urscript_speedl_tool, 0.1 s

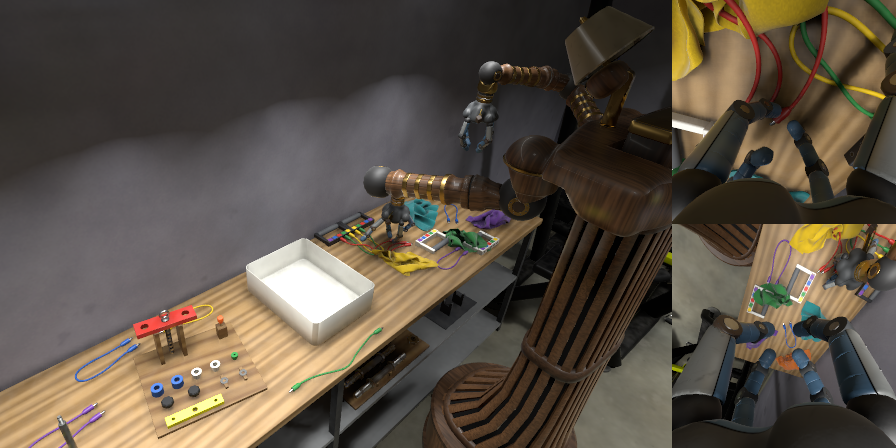R 582 683 1677, 0 100 0, -41 0 91, 44, tips 0 -32 178, 31 0 179, 0 31 178, -32 0 179. L 316 1146 1688, 0 100 0, -94 0 -35, 162, tips 0 147 155, 19 0 179, 0 -34 132, -20 0 179. Base. Camera 1170, 3 54 84, 100 -5 0

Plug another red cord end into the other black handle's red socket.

speedl(in_tool([0.000, 0.000, 0.000, 0.00, 0.00, 0.00]), a=5) # right
rq_move(198) # right
set_thumb([0.000, 0.000, 0.000]) # right
set_index([0.000, 0.000, 0.000]) # right
set_middle([0.000, 0.000, 0.000]) # right
set_ring([0.000, 0.000, 0.000]) # right
speedl(in_tool([0.002, -0.002, 0.022, 0.00, 0.00, 0.00]), a=5) # left
rq_move(43) # left
set_thumb([0.000, 0.000, 0.000]) # left
set_index([0.000, 0.000, 0.000]) # left
set_middle([0.000, 0.000, 0.000]) # left
set_ring([0.000, 0.000, 0.000]) # left
set_base([0.000, 0.000, 0.00])
